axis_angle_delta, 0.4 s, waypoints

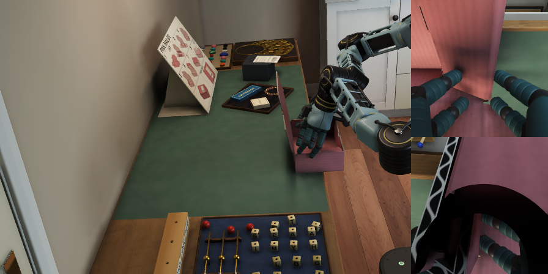R 477 -112 839, 70 -8 -71, 2 99 -10, 3, tips 18 -12 127, 19 7 127, -19 5 129, -19 -14 129. L 484 82 875, 38 -1 -92, 2 100 0, 34, tips 19 23 132, 19 -28 132, -19 -21 131, -19 22 131. Base. Camera 586 1425 1640, 12 -88 -46, -99 -7 -11

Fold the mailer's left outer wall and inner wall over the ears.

right position: 0.0 0.0 -0.4; rotation: -0.98 0.17 0.14 0.3; gripper: 0.0; thumb: 0.0 1.5 -0.7; index: 0.0 -1.4 -0.5; middle: 0.0 -3.4 -3.0; ring: 0.0 3.7 -2.9
left position: -0.2 0.3 -2.9; rotation: 0.01 -1.00 0.02 10.4; gripper: 2.9; thumb: 0.0 -0.1 0.0; index: 0.0 0.4 -0.1; middle: 0.0 0.9 0.0; ring: 0.0 -0.2 0.0
base: 0.0 0.0 0.0
